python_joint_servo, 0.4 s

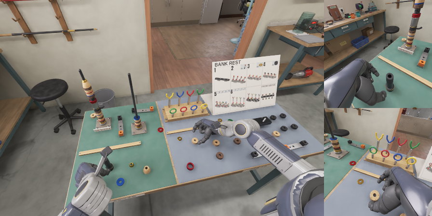R joints 87 56 -100 95 75 -43 13, 476 -267 49, 0 47 -88, 100 0 0, 35, tips 15 12 125, 15 81 125, 6 43 74, -10 40 66, -22 39 60. L joints 84 26 -128 125 -23 -96 114, 395 167 74, 41 -23 -88, -50 -87 0, 27, tips 15 -18 124, 15 -76 125, 7 -43 74, -10 -40 66, -22 -39 59. Torso joints 590. Base. Head -12 45. Camera 112 -18 651, 69 -15 -71, -21 -98 0
right.servo_j([1.519, 0.978, -1.750, 1.665, 1.302, -0.746, 0.233])
right.gripper.move(0.035)
right.move_thumb(0.015, 0.012, 0.125)
right.move_index(0.015, 0.081, 0.125)
right.move_middle(0.006, 0.043, 0.074)
right.move_ring(-0.010, 0.040, 0.066)
right.move_little(-0.022, 0.039, 0.060)
left.servo_j([1.463, 0.461, -2.226, 2.183, -0.405, -1.677, 1.983])
left.gripper.move(0.027)
left.move_thumb(0.015, -0.018, 0.124)
left.move_index(0.015, -0.076, 0.125)
left.move_middle(0.007, -0.043, 0.074)
left.move_ring(-0.010, -0.040, 0.066)
left.move_little(-0.022, -0.039, 0.059)
torso.move(0.590)
base.move(0.000, 0.000, 0.000)
head.move(-0.208, 0.787)

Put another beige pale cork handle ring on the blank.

right.servo_j([1.520, 0.959, -1.762, 1.646, 1.297, -0.733, 0.212])
right.gripper.move(0.031)
right.move_thumb(0.015, 0.017, 0.125)
right.move_index(0.015, 0.076, 0.125)
right.move_middle(0.006, 0.044, 0.074)
right.move_little(-0.021, 0.039, 0.059)
left.move_thumb(0.015, -0.017, 0.124)
left.move_middle(0.007, -0.043, 0.073)
left.move_little(-0.021, -0.039, 0.059)
